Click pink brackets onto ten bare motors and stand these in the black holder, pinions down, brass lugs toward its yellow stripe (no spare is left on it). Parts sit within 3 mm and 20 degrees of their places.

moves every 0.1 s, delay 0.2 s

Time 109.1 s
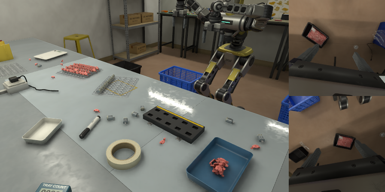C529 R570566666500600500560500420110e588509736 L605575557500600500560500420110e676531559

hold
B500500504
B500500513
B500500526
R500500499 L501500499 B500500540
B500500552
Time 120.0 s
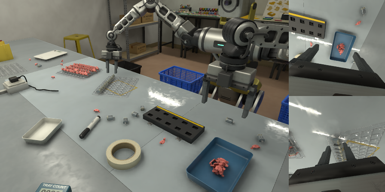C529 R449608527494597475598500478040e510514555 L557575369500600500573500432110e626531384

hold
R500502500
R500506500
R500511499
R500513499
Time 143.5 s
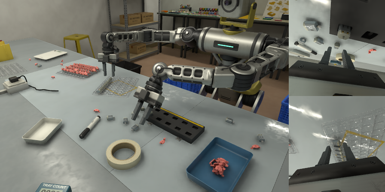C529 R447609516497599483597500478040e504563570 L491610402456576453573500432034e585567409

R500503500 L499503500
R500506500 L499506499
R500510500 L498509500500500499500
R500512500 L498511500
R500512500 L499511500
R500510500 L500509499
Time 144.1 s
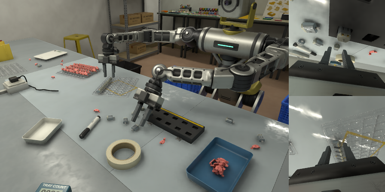C529 R447612516497599484597500478040e504563570 L490612402457577453573500432034e584568411

R500505500 L500505500
R500502500 L500502500
L500501500
hold
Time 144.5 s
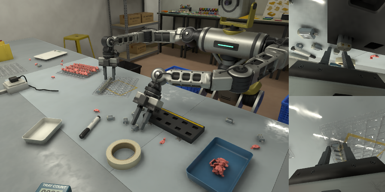C529 R446615516496599483597500478040e505563571 L490616402457577453573500432034e584570411

hold
R500502500500500500461 L500501500500500500466
hold
hold
hold
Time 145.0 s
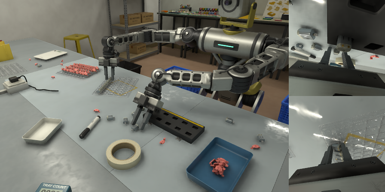C529 R446614516496599483597500478028e505563571 L490616402456576453573500432019e584570411

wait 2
L500498500
L500494500
R500500500 L499483500
R500495500 L500475500
R501485499 L502471502497505497500
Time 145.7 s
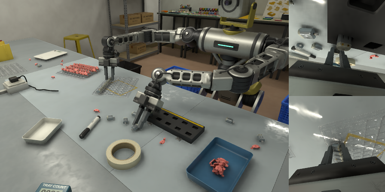C529 R446614516496599483597500478028e505563571 L490614402456577453573500432018e584568411

R501475496500499500500 L504472504492513492500e502480494
R505474486499496501500 L507480509485525485500e503481493
R510480474499492502500 L511490512479535479500e505484491
R515488458499487504500 L513496514475540475500e505484492
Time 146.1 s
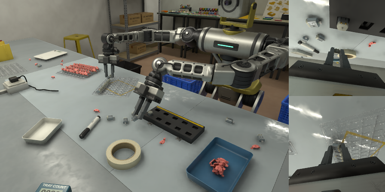C529 R447607515496598483598500479028e504563569 L491602403456576452563488423018e585561408

R519495447498484505500e494514486 L514498515473542474500e505483493
R522500442498482506500e488523470 L514499516472543473500e504482495
R522499441498482506500e488526463 L514498516471544472500e503480497
R522502440499482506500 L514498516471543472500e501479500
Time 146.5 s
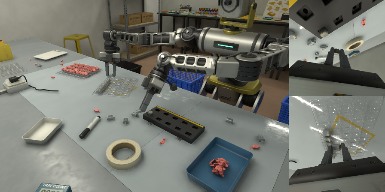C529 R454603496494598480600506499028e499570560 L497600409454574451500445417018e587554405

R522500441499482507500 L514498515471542472500e502478501
R522500441499482507500 L514499515471542471500
R522500441498482507500 L514499516471542471500
R521500443498483506500 L514498516471541471500
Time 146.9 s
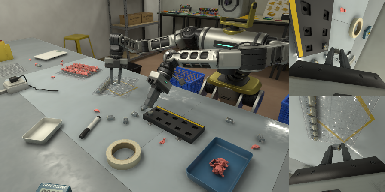C529 R463603471490597477595516525028e495579542 L503600416453571449434433468018e588545405

R520500447499484506500 L514498516471541471500
R515500460500488505500 L513500515472538472500e499478511
R510500475499492503500 L511504513475534476500e498481512
R504500488499496502500 L508511509483523483500
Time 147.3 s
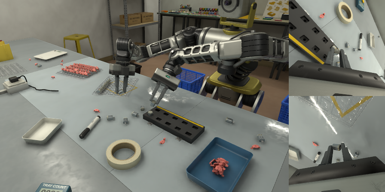C529 R472603447488595473585524547028e494581525 L509599423451570447414469540018e588536408

L505517505490513490500
L502516502496506495500
L500511501499502499500
L500506500
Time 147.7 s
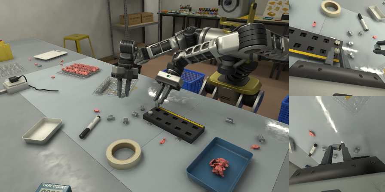C529 R474603442487595471581527551028e494581522 L512604426450568446426500568018e586535411

hold
hold
hold
hold
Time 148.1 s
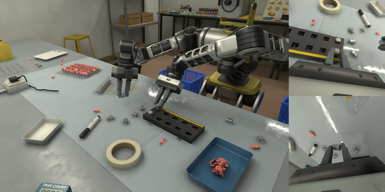C529 R474603443487595471581527551028e494581522 L512606426450568447427500568018e586536411

R503500493 L499500500
R506500484 L499501500
R511500470 L500503500
R516500458 L500504500
R519500449 L500506500
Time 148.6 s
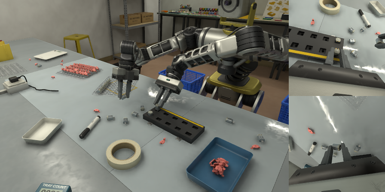C529 R476603436487595471582527551028e495581516 L512607426450568447427500568018e586536411

R520500446 L500506500
R520500446 L500505500
R519502449 L500503500
R515508460
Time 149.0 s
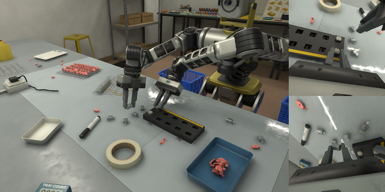C529 R484603414487595472582526551028e500578495 L512609426450568447427500568018e585537411

R511515472
R505520485
R502523495
R500519500
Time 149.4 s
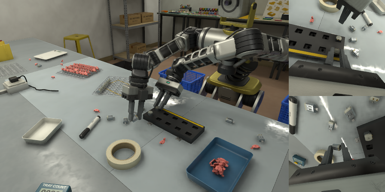C529 R489609401487595472582527551028e507577485 L512609426450568447427500568018e585538411

R500513501
R500507500
R500504500
R500502500
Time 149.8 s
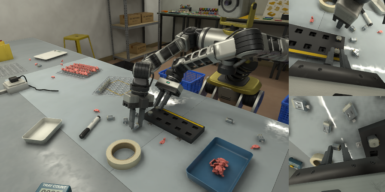C529 R489615400487595471581527551028e507580486 L512609426450568447427500568018e585538411

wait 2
R500501500500500500515
hold
R501503501501500499500
hold
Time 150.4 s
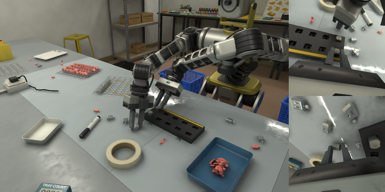C529 R489615400486595471581528551042e507580485 L512609426450568447427500568018e585538411

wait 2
R501502501
R501499501
R501492501 L500500500500500500511
R501480501
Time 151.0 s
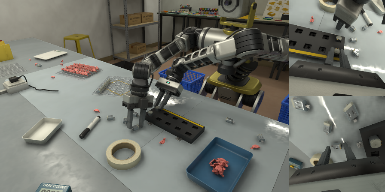C529 R489615400487595472582527551042e507580485 L512609426450568447427500568018e585538411

R498473506500502500500
R493474516500504499500
R487482531500506497497 L500499500
R481491545500508496500 L500497500
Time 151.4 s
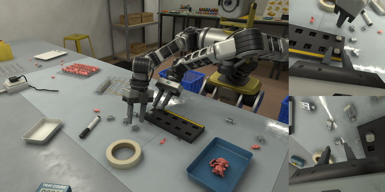C529 R489607402487595472583526550043e505576487 L512609426450568447427500568029e585538411

R478498554501511495500 L500490500
R477500558501512495500 L499481499501498501500
R477500558501512495500 L497478496507492506505
R477500558501511495500 L493482492515483514500
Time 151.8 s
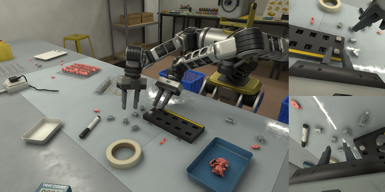C529 R481603422488596474590521538040e497580504 L512607426450568447427499568029e586535411

R477501557501511495500 L490489488523474521500
R476500558501512495500 L487496485529466525500e505517486
R476500558501512496500 L486500483532462527500e504521487
R477500558501512496500 L486501483533461528500e504522488
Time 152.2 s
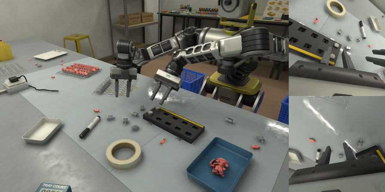C529 R471603447491597476596515522040e494581525 L509600422449570450414467540034e589539405

R477500557501511496500 L486501483533460528500
R477500557502511496500 L485500483533460527500
R477500558502512496500 L485501484534460526500
R477500558501512496500 L486501483534459525500
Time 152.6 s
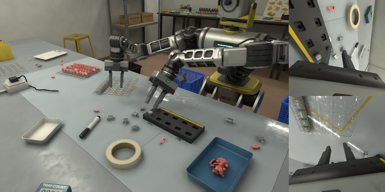C529 R461603472493597478599509505040e495578544 L503600415448573455434432466034e591549401

R476500557501512496500 L486501483534459524500
R477501556502512496500 L486500483534459523500e501520500
R480505550502510497500e509489523 L486502484533460522500e499517502
R485510538501507498500 L487504486531462520500e498517504
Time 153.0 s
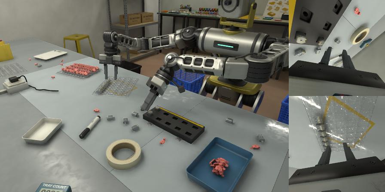C529 R451603496495598481599503488040e499571559 L496601408447575461496452413034e592559400

R491514523501505498500 L490511489525470515500e499518504
R496512510 L494517492516481510500e499515503
R499509502 L497520496508490505500
R500505500 L499517499
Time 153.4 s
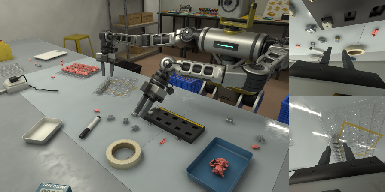C529 R445607511497598483597500478040e502570564 L491605402446577466550497414034e591566401

L499510500
L500504500
hold
hold
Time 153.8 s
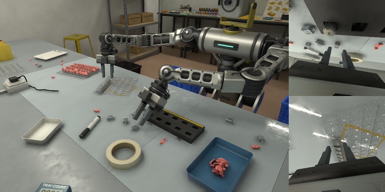C529 R445609511496599483598500478040e502570565 L491610401446577466553500415034e591569402

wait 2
R500503500 L500502500
R500506499 L499505500
R499510499 L499509500
R499512500 L499511501
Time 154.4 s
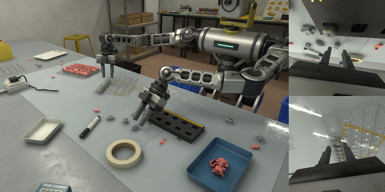C529 R445609511496599483598500478040e502570565 L491610401446577466553500415034e591569402

R500512500 L499511500
R500509500 L499509500
R500505500 L500505500
R500502500 L500502500
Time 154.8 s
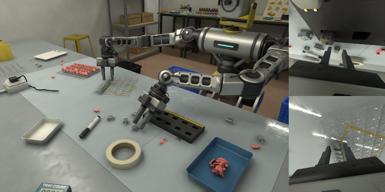C529 R445614510496599483598500478040e502571565 L491615401446577466553500415034e591572403

R500502500
R500502500500500500461 L500501500500500500466
hold
hold
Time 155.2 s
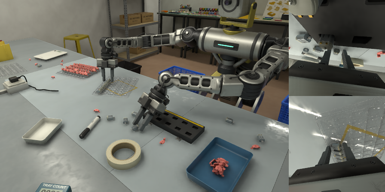C529 R445615510496599483598500478039e502571565 L491616401446577466553500415033e591572403

hold
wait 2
R500500500 L500498500
R500496500 L500494500
R500487500 L500484500
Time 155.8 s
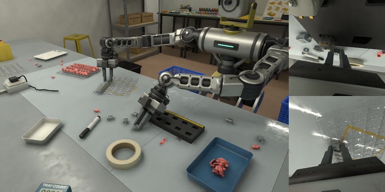C529 R445614510496598483598500478028e502571565 L491616401446577466553500415018e591572403

R501479498 L500476500
R504476491499497501500 L501472501497504498500
R507478481499494502500 L503472501491510495500
R513485468499490503500 L507479503482520490500e502479494
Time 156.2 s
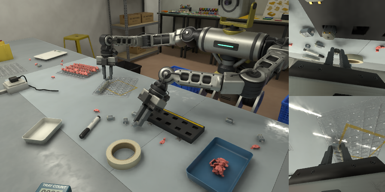C529 R445608510496598483598500478028e501570564 L491608401446577466553499415018e590568402

R518493456499487504500 L511488504475530486500e505479491
R521498449499485504500 L513495504470536482500
R521499446499484505500 L514498505467538479500
R522500446498484506500 L514499506466539478500
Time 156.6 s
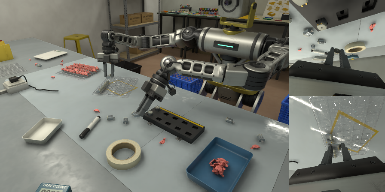C529 R451603495494598481600505494028e498575555 L494601403446575462519467408018e592559399

R522500446498484506500 L514498506466539477500
R522500446498484505500 L515498505466538476500e503474499
R521500446499484505500 L515499505466537475500
R521500446499484506500 L514498505466537474500
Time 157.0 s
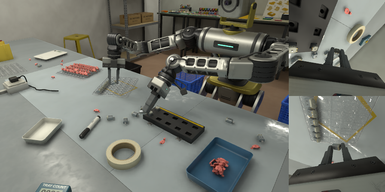C529 R461603471491597477598513518028e495580541 L500600405446572456455431443018e594550397

R522500446499484507500 L514498506466537474500
R521500449499485506500 L514498506466536473500
R519500454499487505500 L514499505467535472500e499474510
R514500466499490504500 L513501505470532473500e498476511
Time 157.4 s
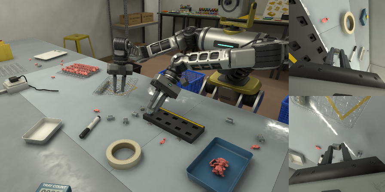C529 R470603448489596474589522540028e495581523 L507599407447568450418445513018e595540399

R509500478499493503500 L511504504474528477500e498482510
R503500490 L508511503482519484500
L504517502490510491500
R500499500 L502516501496504496500
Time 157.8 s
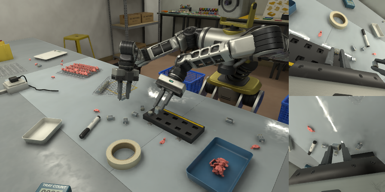C529 R475603435487595472582526551028e495582515 L512600409447565445423492564018e594533403

L501511500
L500505500
hold
hold
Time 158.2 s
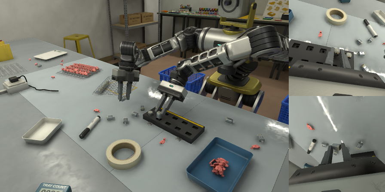C529 R475603435487595471582526551028e495582515 L513606409448565444427500568018e592535403

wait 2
L500501500
hold
L499503500
L499504500
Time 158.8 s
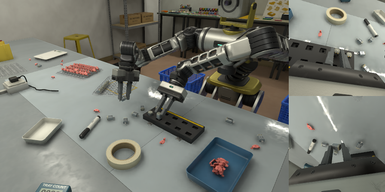C529 R475603435487595471582526551028e495582515 L513606409448565444427500568018e592535403

L500506500
L500506500
L500506500
L500504500
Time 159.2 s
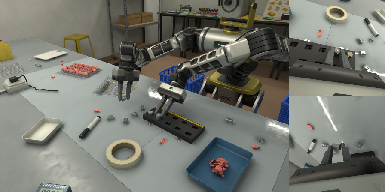C529 R475603435487595471582526551028e495582515 L512609410448564444427500568018e591537404

hold
hold
hold
L500500500500500500511
hold
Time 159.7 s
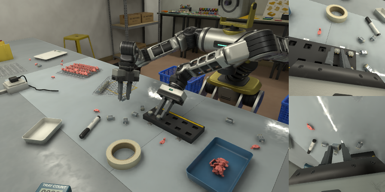C529 R475603435487595471582526551028e495582515 L512609410448564444427500568018e591537404

hold
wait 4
L500498500
R502500496 L500492500
R505500489 L501485499
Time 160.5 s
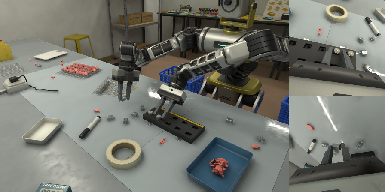C529 R475603435487595471582526551028e495582515 L512609410448564444427500568029e591537404

R510500475 L505481495
R516500460 L512481489
R520501449 L522486480
R522500445 L531493471e532487478
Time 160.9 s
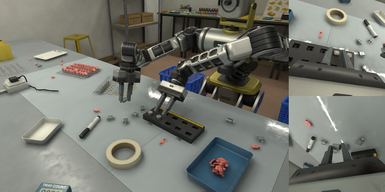C529 R478603428488595471582526551028e497581505 L514603408448564444427500568029e595533401

R521503449 L535498466e536489477
R517509458 L535499467
R511517472 L529500474
R505522487 L519500482
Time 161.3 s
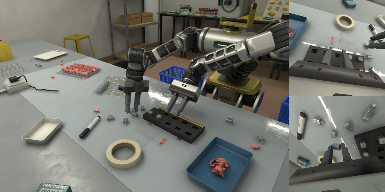C529 R487604406487595472582526551028e505577487 L527600396448564444427500568029e610528392

R501523496 L510500490
R500519500
R500512500
R500507501
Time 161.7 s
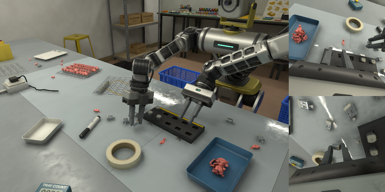C529 R489613400487595471582526551028e508580485 L534600389448564444427500568029e617528388

hold
R500501500
hold
hold
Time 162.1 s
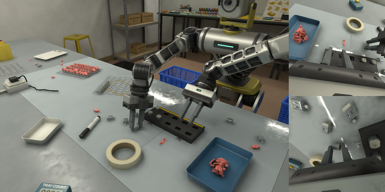C529 R489615400487595471582526551028e508581485 L534600389448564444427500568029e616528389

R500501500500500500515
hold
hold
hold
hold
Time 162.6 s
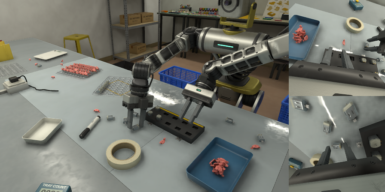C529 R489615400487595471582527551042e508580485 L534600389448564444427500568029e616528389

hold
R501502501
R501499501
R501492501 L498500500502498502505
R500481500 L495500501506494506500
R497475505500501500500 L489500503514486512500
R494474514500503499500 L481501505522477519500
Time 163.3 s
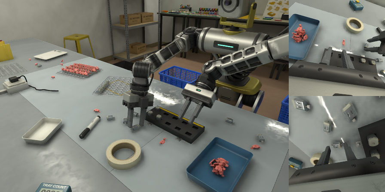C529 R489611401487595471582526551043e507579485 L533600389448565445424494565034e616529388

R488481528500506497497 L475501507528470524500
R482490542500509496500 L473501508532466527500e486526499
R477497551501510495500 L472500508533465528500e486524501
R476500555501511495500 L472500509533464527500
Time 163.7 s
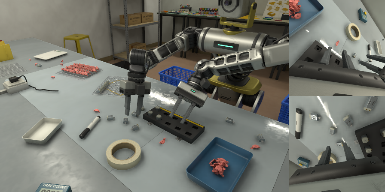C529 R484603412488595472587524544040e502578493 L524600392448568449416450519034e612539387

R476501555501512495500 L472500508533464526500
R475501556501512495500 L472500508534463525500
R475500556501512495500 L472500508534463524500
R476500556501512496500 L472501509534462523500e481522512
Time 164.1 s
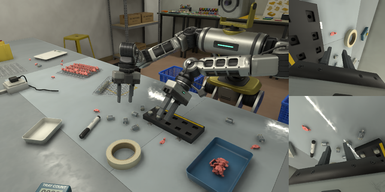C529 R474603435490596475594517529040e496581512 L512600395447572455449430449034e605550389

R476500555501511496500 L472501508533462523500
R476500555501511495500 L472500508533461522500
R475500555502512495500 L473502508532463520500
R475500556502512496500 L476505507529466517500
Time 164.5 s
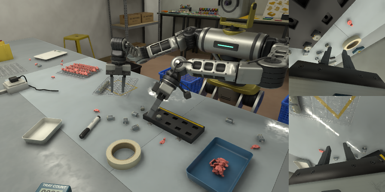C529 R462603462493597478599510510040e494581531 L498601399446575462519467408034e597560395

R476500556501512496500 L482511505523474513500e488513514
R476500555501512496500e506493533 L489517504514484508500
R476500554502512496500 L495519502506492504500
R476501554502511497500 L498516500
